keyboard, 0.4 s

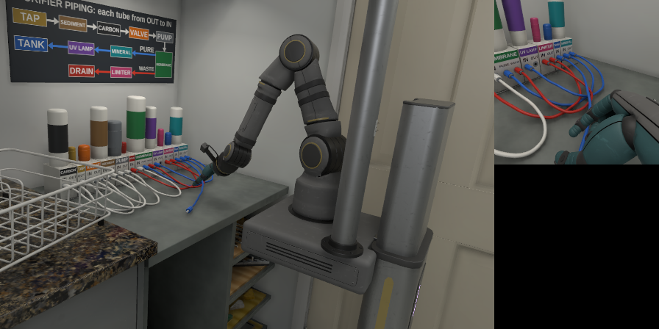R -125 380 1169, -69 72 9, 15 3 99, 11, tips 13 22 104, 13 56 105, 5 36 62. Base. Camera 447, 2 26 97, 100 -9 0

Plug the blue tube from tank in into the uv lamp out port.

> r10 s13 q30 j1
